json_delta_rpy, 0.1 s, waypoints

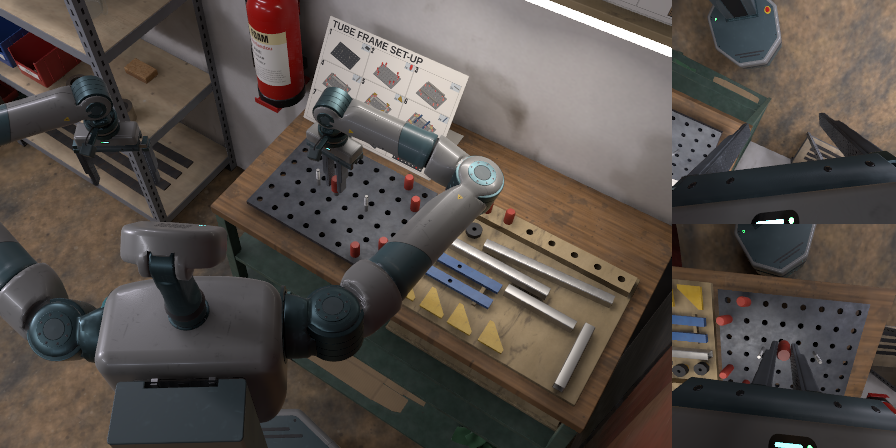R 553 -248 160, 0 0 -100, 63 78 -1, 23. L 525 237 238, 0 0 -100, 0 100 0, 128. Base. Camera -490 -259 1510, 57 1 -82, -2 -100 -2

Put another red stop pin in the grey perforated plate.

{"right": {"position": {"x": 7.2, "y": 54.8, "z": -0.7}, "rotation": {"roll": 0.3, "pitch": -0.4, "yaw": -2.2}, "grip": 0.00}, "left": {"position": {"x": -0.4, "y": 0.3, "z": -0.9}, "rotation": {"roll": -0.1, "pitch": -0.1, "yaw": 0.0}}}
